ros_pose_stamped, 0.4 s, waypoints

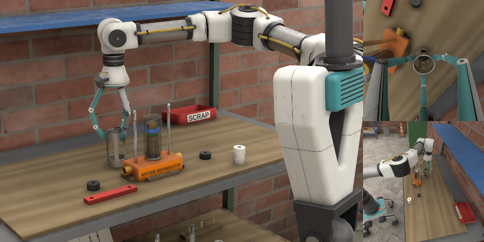R 709 -80 107, 0 1 -100, 98 -22 0, 53, tips 0 -32 198, 29 17 199, -28 17 199. Base. Camera -491 1066 637, 61 -74 -29, -77 -64 -1
pose: {position: {x: 0.7087, y: -0.0798, z: 0.1067}, orientation: {x: -0.780, y: -0.626, z: -0.001, w: 0.002}}
gripper: {position: 0.0527}
thumb: {thumb_x: 0.0000, thumb_y: -0.0320, thumb_z: 0.1984}
index: {index_x: 0.0291, index_y: 0.0168, index_z: 0.1988}
middle: {middle_x: -0.0282, middle_y: 0.0166, middle_z: 0.1986}
base: {forward: 0.0000, left: 0.0000, turn_left: 0.000}

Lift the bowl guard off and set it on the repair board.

pose: {position: {x: 0.7089, y: -0.0802, z: 0.1035}, orientation: {x: -0.783, y: -0.622, z: 0.003, w: 0.004}}
gripper: {position: 0.0554}
thumb: {thumb_x: 0.0000, thumb_y: -0.0337, thumb_z: 0.1984}
index: {index_x: 0.0305, index_y: 0.0179, index_z: 0.1990}
middle: {middle_x: -0.0295, middle_y: 0.0176, middle_z: 0.1987}
base: {forward: 0.0005, left: 0.0003, turn_left: 0.000}
